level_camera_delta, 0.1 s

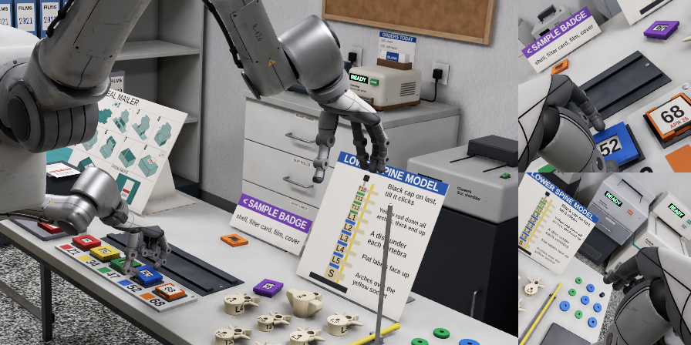R 154 382 1308, 0 100 0, 77 0 64, 104, tips 9 -10 133, 25 112 135, 7 113 135, -11 113 131. L -207 752 1702, 8 100 -6, -73 2 -68, 25, tips 15 -21 123, 17 -75 124, 7 -49 68, -11 -47 60. Base. Camera 782, 1 29 96, 100 -5 0

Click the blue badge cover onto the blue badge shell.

R500500500500500500500 L500495500500500500485t501485496i502515494m500500500r500500500 B500500500
